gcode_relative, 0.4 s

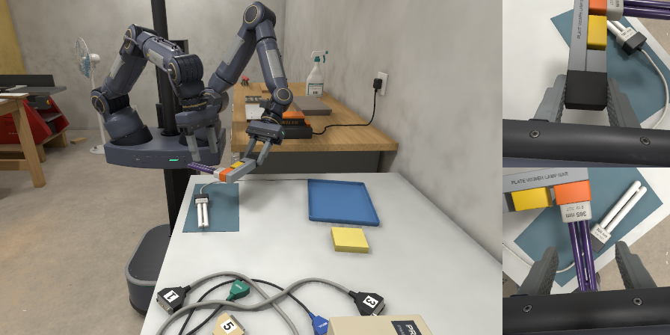R 478 238 167, 8 17 -98, 83 -55 -3, 60. L 403 370 120, 63 -39 -67, -52 -85 0, 39. Camera 1281 384 479, -91 -2 -40, -2 100 1

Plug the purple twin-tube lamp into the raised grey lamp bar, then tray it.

T1 G91 G1 X-6.6 Y-73.1 Z30.7
T2 G91 G1 X-2.8 Y33.8 Z-3.6 A0.0 B-0.3 C15.3 S0.0
